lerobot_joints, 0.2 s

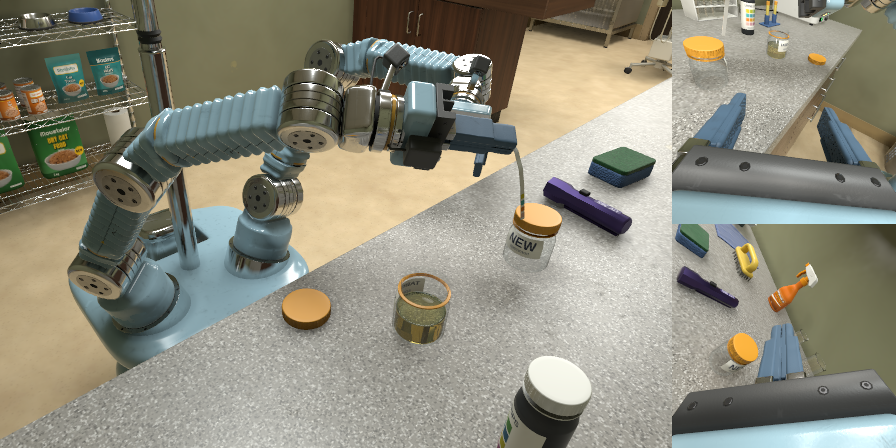R joints -34 37 -4 42 25 35 79, 670 108 1080, 67 73 -12, 40 -23 89, 0. L joints 12 6 5 81 53 70 97, 545 194 976, 46 -85 -26, -88 -47 0, 84. Torso joints 242. Camera 923 -387 1312, -60 56 -57, 67 74 3
{"right_j1.pos": -33.5, "right_j2.pos": 36.9, "right_j3.pos": -4.4, "right_j4.pos": 41.9, "right_j5.pos": 25.2, "right_j6.pos": 34.9, "right_j7.pos": 78.8, "right_grip.pos": 0, "left_j1.pos": 11.7, "left_j2.pos": 5.6, "left_j3.pos": 5.0, "left_j4.pos": 80.7, "left_j5.pos": 53.3, "left_j6.pos": 70.5, "left_j7.pos": 96.8, "left_grip.pos": 89, "t1.pos": 241.9}

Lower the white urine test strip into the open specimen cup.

{"right_j1.pos": -34.9, "right_j2.pos": 33.5, "right_j3.pos": -9.7, "right_j4.pos": 44.7, "right_j5.pos": 26.3, "right_j6.pos": 34.3, "right_j7.pos": 94.5, "right_grip.pos": 0, "left_j1.pos": 11.7, "left_j2.pos": 5.6, "left_j3.pos": 5.0, "left_j4.pos": 80.7, "left_j5.pos": 53.3, "left_j6.pos": 70.5, "left_j7.pos": 96.8, "left_grip.pos": 89, "t1.pos": 241.9}
